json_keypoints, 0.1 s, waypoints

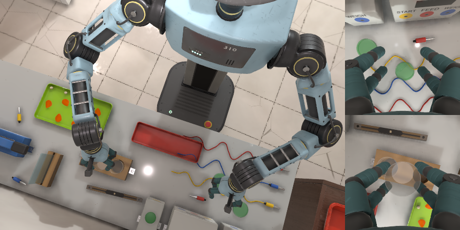R 529 -251 137, 33 9 -94, 26 -97 0, 36, tips 19 -26 130, 19 26 130, -19 27 131, -19 -26 131. L 499 193 116, 37 -4 -93, -9 -100 0, 53, tips 18 35 131, 19 -34 131, -19 -34 131, -19 35 131. Base. Camera 481 -14 1136, -19 -5 -98, -32 95 1
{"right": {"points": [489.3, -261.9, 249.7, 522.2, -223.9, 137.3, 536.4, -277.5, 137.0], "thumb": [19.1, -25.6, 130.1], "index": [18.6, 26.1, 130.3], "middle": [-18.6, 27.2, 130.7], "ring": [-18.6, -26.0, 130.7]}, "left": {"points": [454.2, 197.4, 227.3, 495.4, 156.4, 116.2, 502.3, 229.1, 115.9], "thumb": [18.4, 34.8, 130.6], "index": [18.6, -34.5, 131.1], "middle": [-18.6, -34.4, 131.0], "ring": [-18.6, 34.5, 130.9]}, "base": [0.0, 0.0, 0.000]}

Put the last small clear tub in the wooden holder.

{"right": {"points": [487.3, -312.4, 205.9, 524.9, -286.9, 93.0, 529.6, -328.3, 92.9], "thumb": [18.1, -21.1, 129.1], "index": [18.6, 19.6, 129.3], "middle": [-18.6, 18.7, 128.7], "ring": [-18.6, -19.1, 128.7]}, "left": {"points": [454.6, 197.0, 227.3, 495.6, 156.3, 115.8, 502.5, 230.3, 116.1], "thumb": [18.4, 35.3, 130.7], "index": [18.6, -35.4, 131.1], "middle": [-18.6, -34.1, 131.0], "ring": [-18.6, 35.3, 130.9]}, "base": [0.0, -0.1, 0.000]}
